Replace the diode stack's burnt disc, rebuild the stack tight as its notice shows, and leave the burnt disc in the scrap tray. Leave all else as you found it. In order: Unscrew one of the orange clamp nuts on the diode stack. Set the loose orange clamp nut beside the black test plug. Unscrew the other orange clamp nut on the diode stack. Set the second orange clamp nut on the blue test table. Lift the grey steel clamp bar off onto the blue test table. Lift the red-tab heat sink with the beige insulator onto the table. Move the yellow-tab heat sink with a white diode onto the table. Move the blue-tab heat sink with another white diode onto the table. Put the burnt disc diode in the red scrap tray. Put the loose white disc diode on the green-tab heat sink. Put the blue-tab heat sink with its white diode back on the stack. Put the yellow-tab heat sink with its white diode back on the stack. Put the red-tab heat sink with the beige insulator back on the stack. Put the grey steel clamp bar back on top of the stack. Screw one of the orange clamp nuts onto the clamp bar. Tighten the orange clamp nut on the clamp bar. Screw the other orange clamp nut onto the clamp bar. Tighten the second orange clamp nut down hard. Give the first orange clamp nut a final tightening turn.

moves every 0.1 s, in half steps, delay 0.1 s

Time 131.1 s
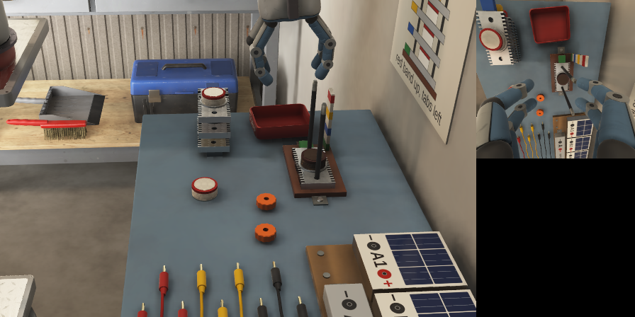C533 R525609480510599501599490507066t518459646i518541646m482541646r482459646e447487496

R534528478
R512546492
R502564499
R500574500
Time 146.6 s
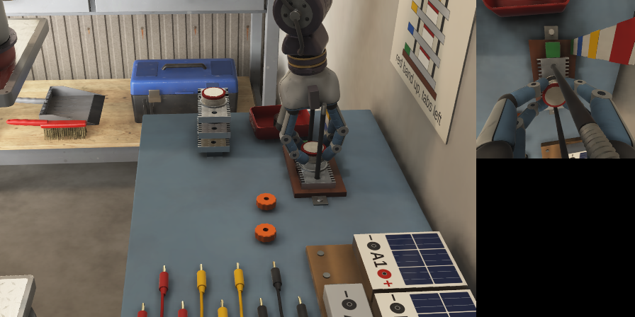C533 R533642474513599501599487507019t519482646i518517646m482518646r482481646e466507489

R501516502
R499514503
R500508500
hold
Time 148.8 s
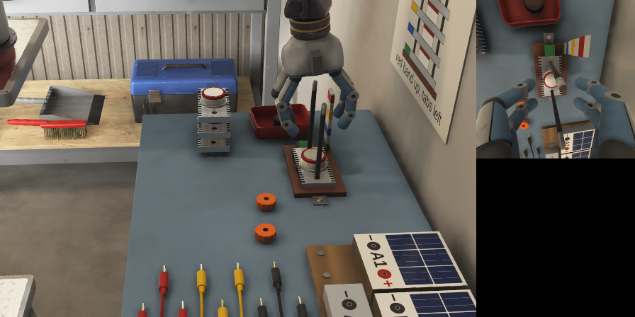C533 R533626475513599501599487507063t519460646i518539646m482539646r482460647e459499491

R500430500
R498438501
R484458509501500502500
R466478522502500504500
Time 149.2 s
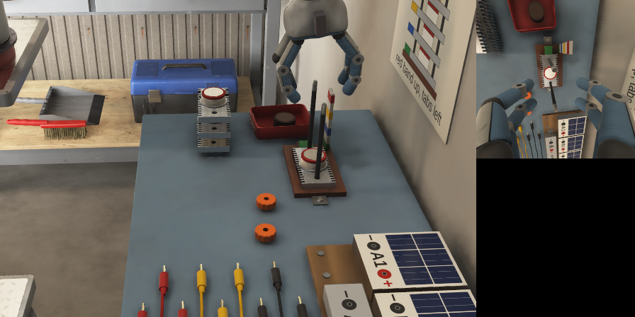C533 R533611475513599501599487507066t518459646i518541646m482540646r482459647e452492493

R442498537501500506500
R426512549499500507500
R417522555499500507500
R416528556500500509500
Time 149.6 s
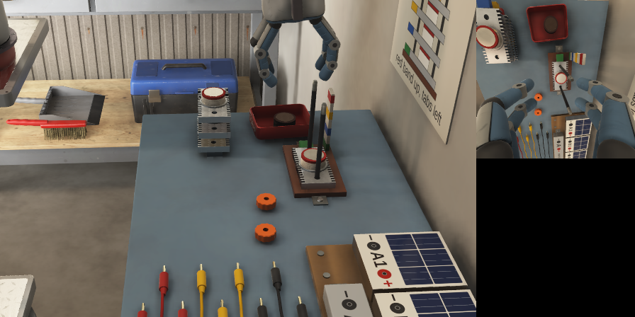C533 R522610482510600501599490507066t518459646i518541646m482540646r482459647e446486497

R413532555500500509500
R415534554501500508500
R418536553501500506500
R424538550499500507500
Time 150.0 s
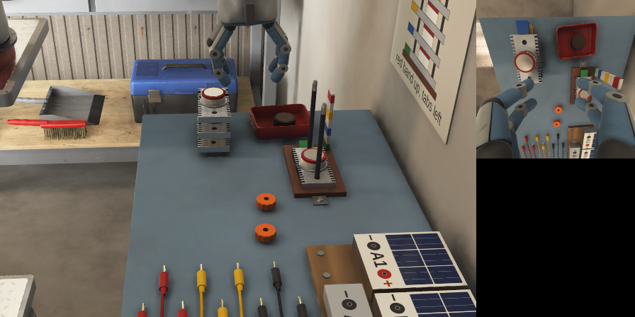C533 R504616493504600500600496507066t518459646i518541646m482540646r482459647e441481502

R440536538499500507500
R462528524
R481516511
R494506505501500502500
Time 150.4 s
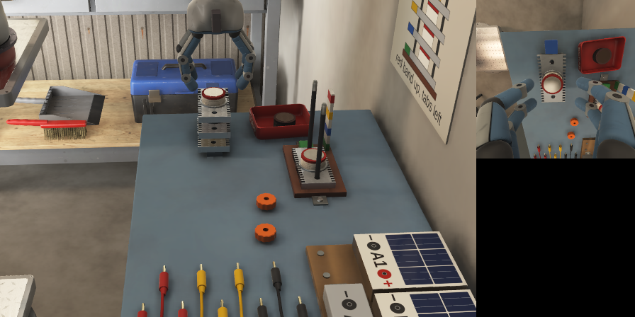C533 R492623501501600500600499506066t518459646i518541646m482540646r482459647e440481506

hold
hold
R502516499
R502532499
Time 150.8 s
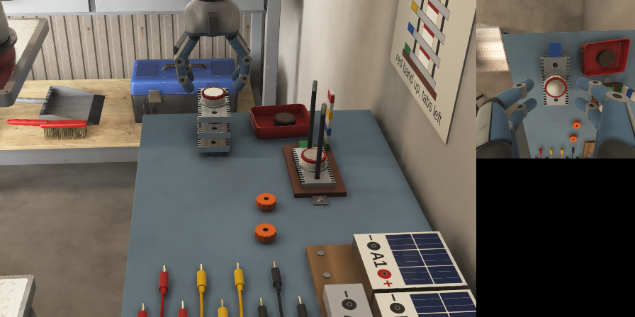C533 R491624502500600500600500506066t518459646i518541646m482540646r482459647e440481506

R500544500
R500544500
R501538502
R500528500
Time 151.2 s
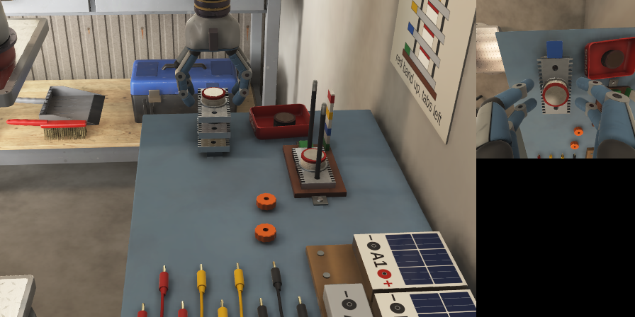C533 R491632502500600500600500506066t518459646i518541646m482540646r482459647e447485505

R500514500
R500506500
hold
hold
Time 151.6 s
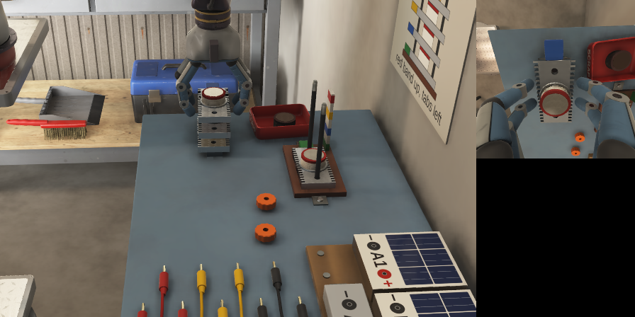C533 R491636502500600500600500506066t518459646i518541646m482540646r482459647e450488505

Rt500502500i500498500m500498500r500502500
Rt500505500i500495500m500495500r500505500
hold
Rt500505500i500495500m500495500r500505500
Rt500504500i500495500m500495500r500505500
Rt500504500i500495500m500495500r500505500
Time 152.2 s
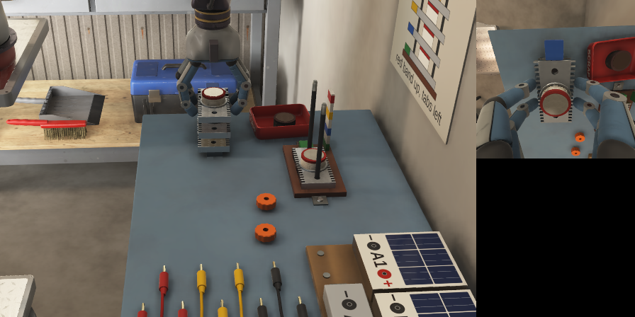C533 R491636502500600500600500506056t518464646i518536646m482536646r482464647e449488505

Rt500500501i500499500m500500501r500501500
Rt500510498i500485497m500485497r500516497
Rt500522494i500469490m500469490r500531490
Rt500530490i500459484m500458483r500542483
R500496500m500460484
R500480500r500540484
R502458499
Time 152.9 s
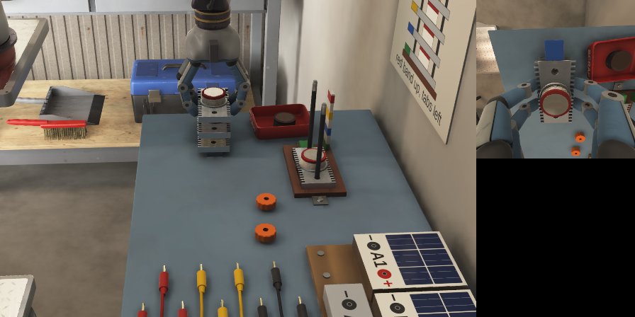C533 R491635502500600500600500506049t518467646i518533646m482533646r482467646e449488505

R512434492
R527420481
R546420470
R560432462
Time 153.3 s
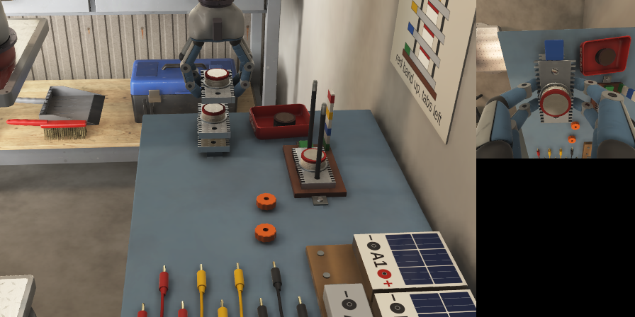C533 R494624500500600500600500506049t518467646i518533646m482533646r482467646e442482505

R571446454
R578456449
R581466446
R583474447
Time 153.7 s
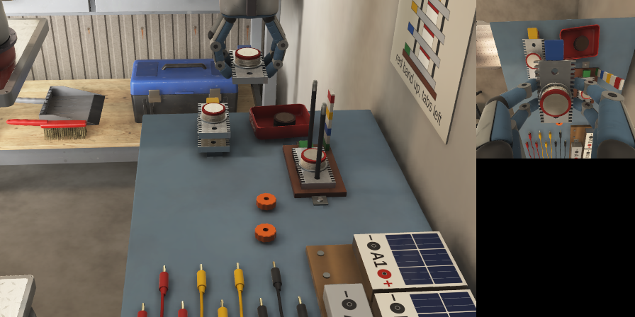C533 R508612491500600500600500506049t518467646i518533646m482533646r482467646e441482502

R585480446
R583486447
R572494452
R560502462
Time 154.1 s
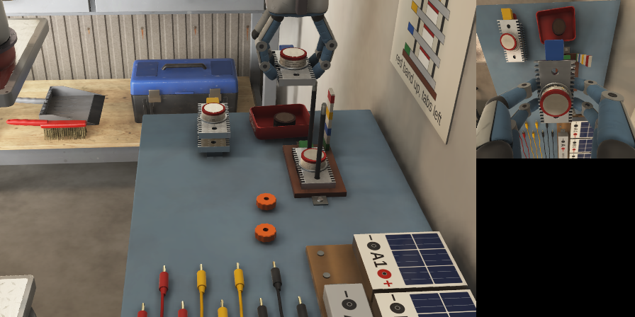C533 R525607480499600500600500506049t518467646i518533646m482533646r482467646e450489496

R538512476
R517518488
R503512497
R500504500
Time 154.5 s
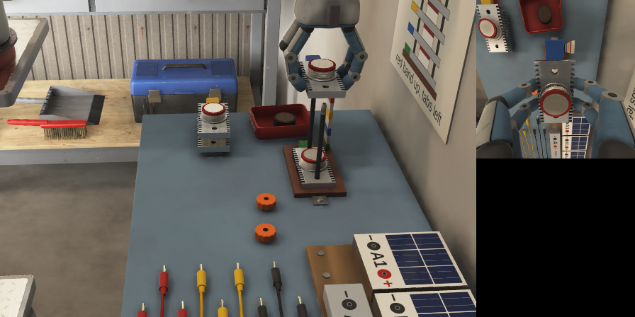C533 R534610474500600500600500506049t518467646i518533646m482533646r482467646e456496493

hold
hold
R498504501500498500500
R498512501
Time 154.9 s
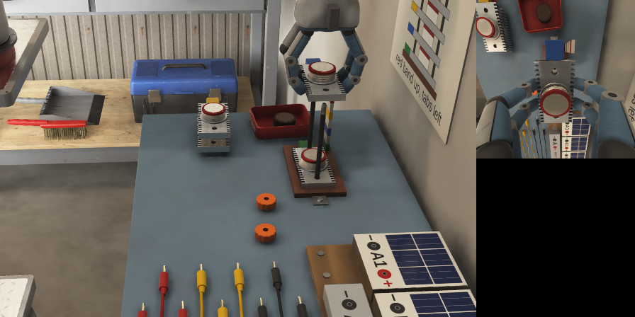C533 R534610474500600500600500506049t518467646i518533646m482533646r482467646e457496493

R499518503
R501520502
R500522500
R499522498
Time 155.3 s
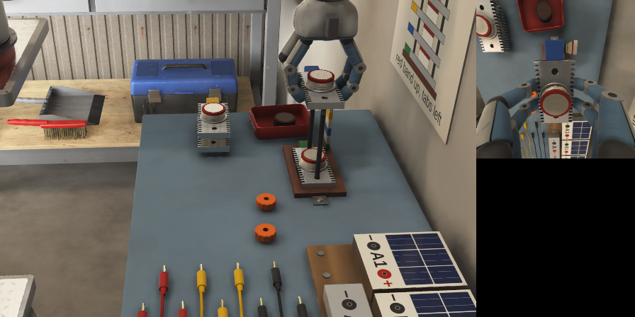C533 R534615474500600500600500507049t518467646i518533646m482533646r482467646e458497493

R500522500
R500520500
R500512500
hold
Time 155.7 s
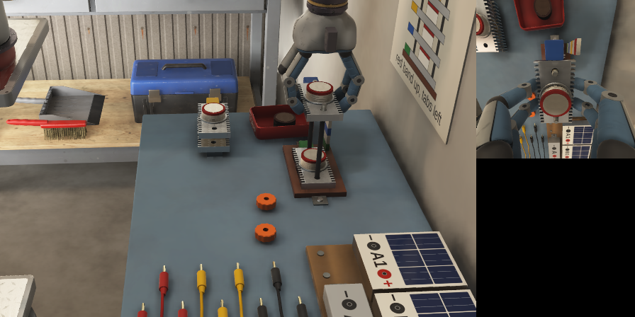C533 R534620474500600500600500507049t518467646i518533646m482533646r482467646e460500492

hold
R500520500
R500544500
R500564500
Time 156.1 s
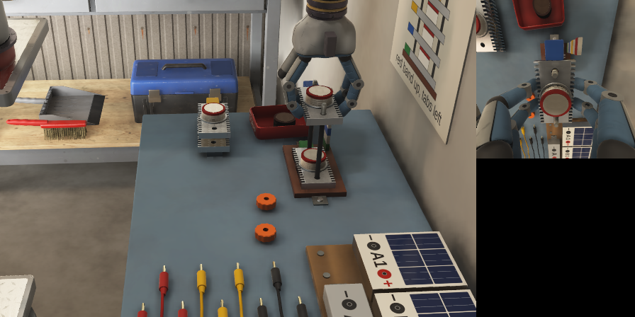C533 R534622474500600500600500507049t518467646i518533646m482533646r482467646e461500492

R500568500
R500570500
R501564502
R501548502
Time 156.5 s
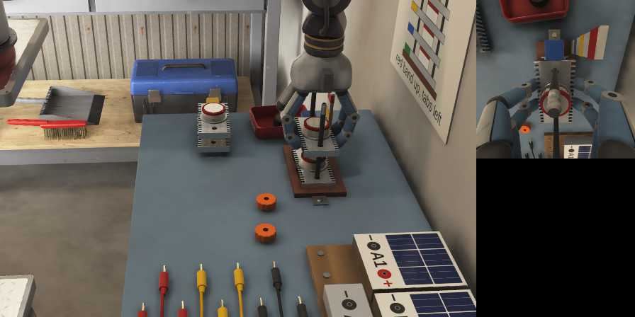C533 R534637474500600500600500507049t518467646i518533646m482533646r482467646e466508490

R500532500
R500514500
hold
R500500500
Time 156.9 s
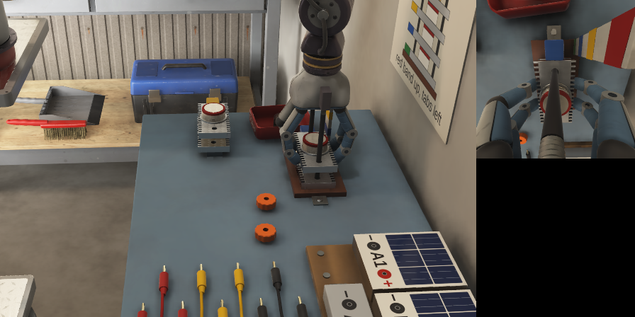C533 R534643474500600500600500507051t518466646i518533646m482533646r482466646e469512490

hold
R500502500t500521494i500469490m500469490r500531490
Rt500507498i500489498m500489498r500511498
Rt500499500i500500501m500500501r500500501
Ri500501500m500501500r500499500
hold
Rt500500499i500500499m500500499r500500499
R500498500t500498500i500502500m500502500r500498500
R500480500t500494500i500506500m500506500r500494500
R500458500t500493500i500507500m500507500r500494500
R500438500t500496500i500504500m500505500r500496500
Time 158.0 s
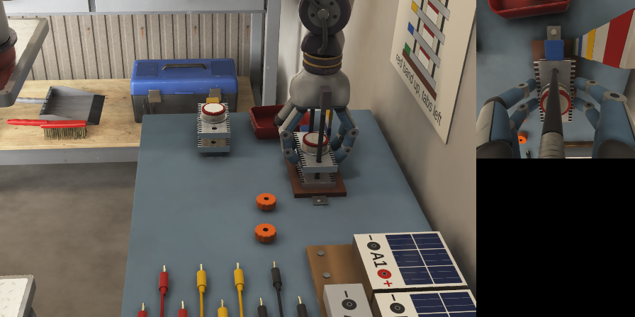C533 R534642474500600500600500507058t518463646i518537646m482537646r482463646e469512490

R500428500m500502500
R500424500t500500501
R499424498
R499424498
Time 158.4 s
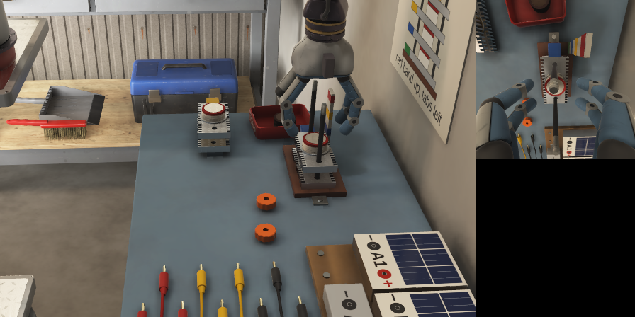C533 R534627474500600500600500507066t518459646i518541646m482541646r482459646e463504491

R498424501
R495428504
R488436508
R470460520
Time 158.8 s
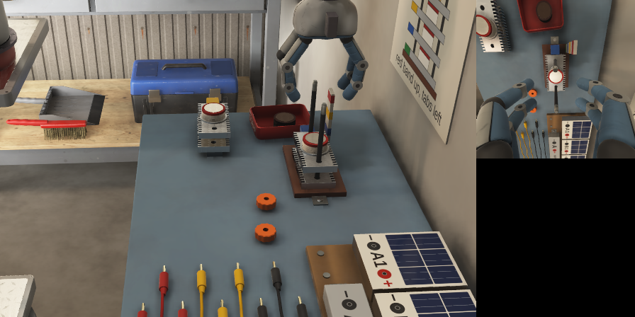C533 R533612475500600500600500507066t518459647i518541646m482541646r482459646e457496493

R450486534
R430514545
R420532552
R417544555
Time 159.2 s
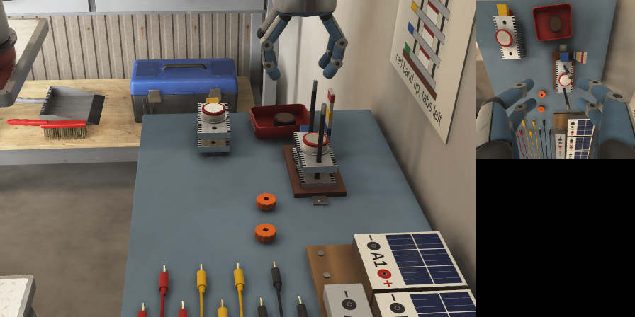C533 R524608481500600500600500507066t518459647i518541646m482541646r482459646e449488497

R418550553500502500500
R422554551
R421558549
R427558547
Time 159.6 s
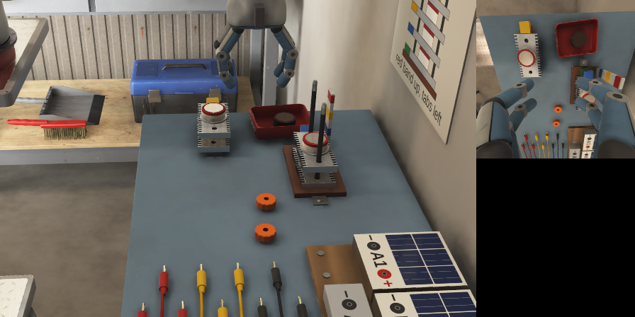C533 R507618492500600500600500506066t518459647i518541646m482541646r482459646e444484501

R432558544
R450550534
R466538522
R484520509
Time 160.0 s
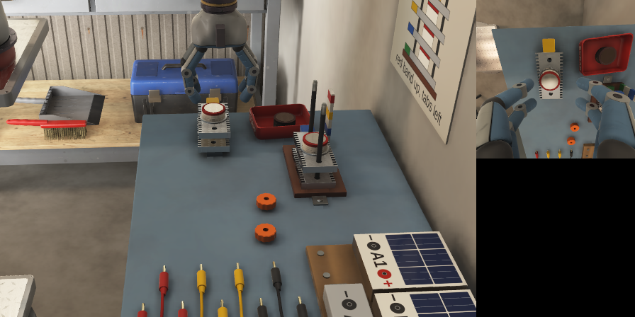C533 R493629501500600500600500506066t518459647i518541646m482541646r482459646e445485505

R495508504
hold
R500500500
R500502500
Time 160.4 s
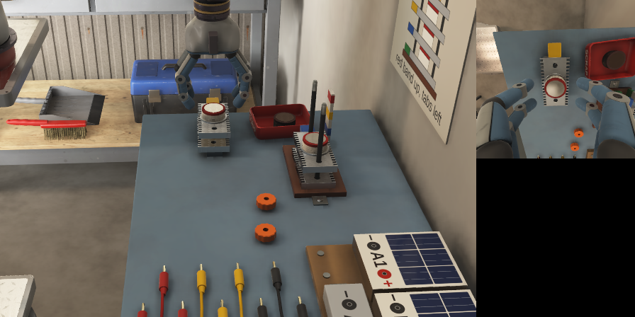C533 R491632502500600500600500506066t518459647i518541646m482541646r482459646e447485506

R500514500500502500500
R499530498
R499542498
R500546500
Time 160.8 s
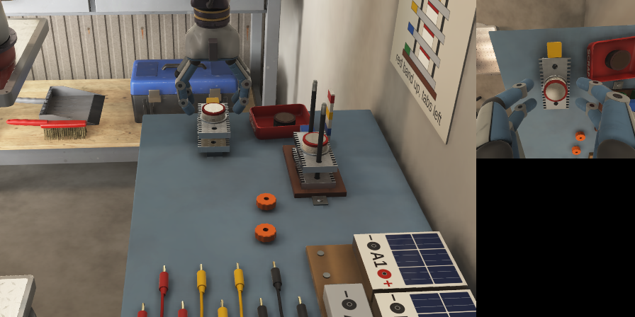C533 R491636502500600500600500506066t518459647i518541646m482541646r482459646e449487505

R501538502
R500526500
R500514500
hold
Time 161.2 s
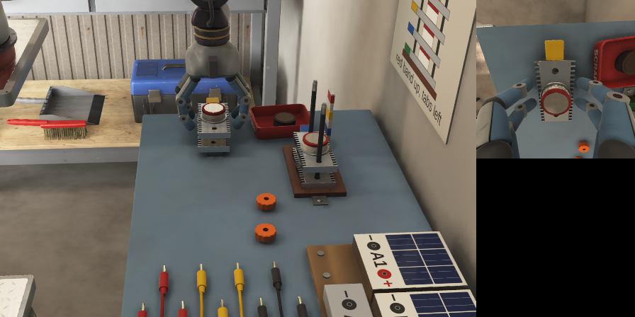C533 R491643502500600500600500506066t518459647i518541646m482541646r482459646e455492505

R500500500
hold
Rt500502500i500498500m500498500r500502500
Rt500505500i500495500m500495500r500505500
hold
Rt500505500i500495500m500495500r500505500
Rt500505500i500495500m500495500r500505500
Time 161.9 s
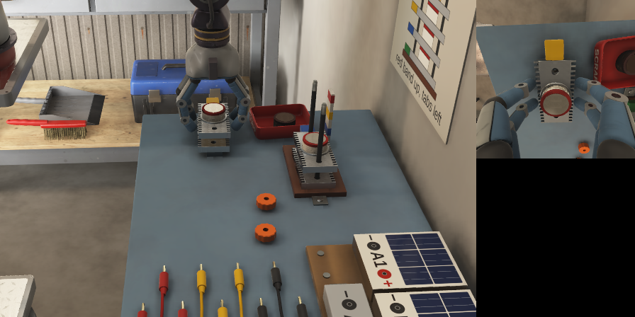C533 R491644502500600500600500506059t518462647i518537646m482538646r482463646e455493505

Rt500505500i500495500m500495500r500505500
Rt500501500i500500501m500495500r500505500
Rt500510497i500485497m500486497r500515497
Rt500522494i500469491m500470491r500530491
Rt500530489i500458483m500458483r500541483
R500496500t500529490m500459484r500540484
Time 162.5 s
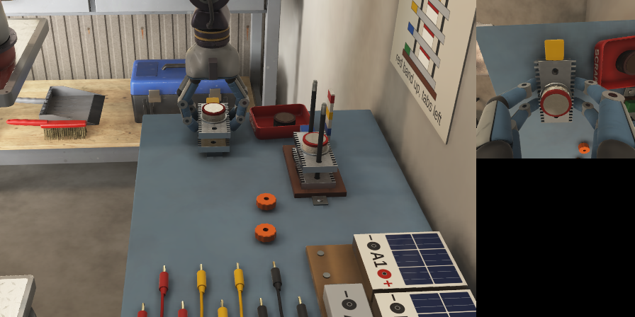C533 R491644502500600500600500506050t518467646i518533646m482533646r482467646e455493505

R500478500
R502454499
R510426493
R520408486
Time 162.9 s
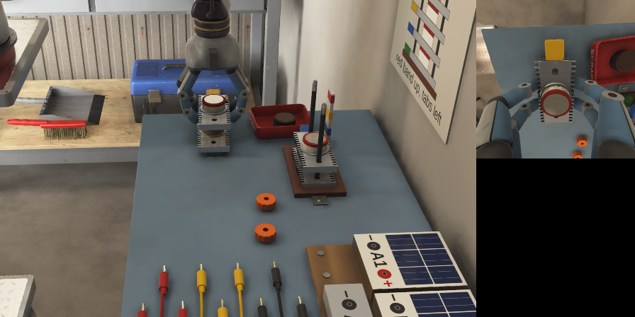C533 R491638502500600500600500506049t519468646i518533646m482533646r482468646e452490505

R537404474
R552414465
R568428456
R575438453501498502500
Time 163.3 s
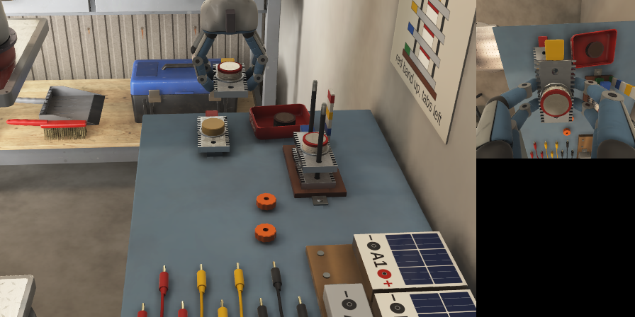C533 R500619496500600500600500506049t519468646i518533646m482533646r482468646e442482504

R582450447
R584460444
R588472442
R588478442499500498500
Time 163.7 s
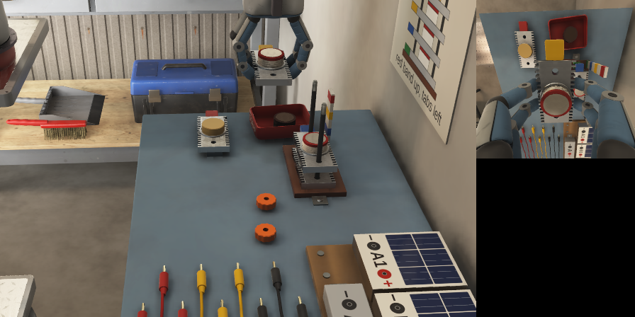C533 R517609485499600500600501507049t519468646i518533646m482533646r482468646e445485499

R580488448
R566498457
R543512474
R520518486
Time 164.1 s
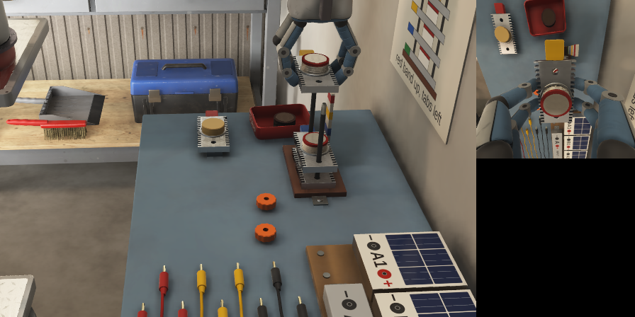C533 R532608475499600500600501506049t519468646i518533646m482533646r482468646e454493494

R505512498
hold
hold
hold
